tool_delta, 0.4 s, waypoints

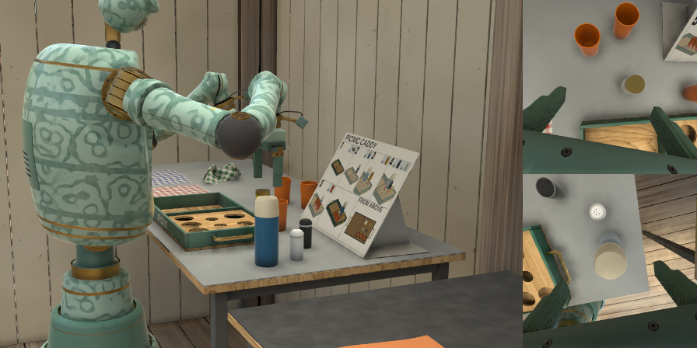R 16 338 1724, 0 100 0, 38 0 -92, 110. L -57 344 2298, 42 91 5, 13 0 -99, 110. Base. Camera 556, 0 19 98, 100 0 0

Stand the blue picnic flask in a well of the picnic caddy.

R499500552501500499491 L500500501 B500500500
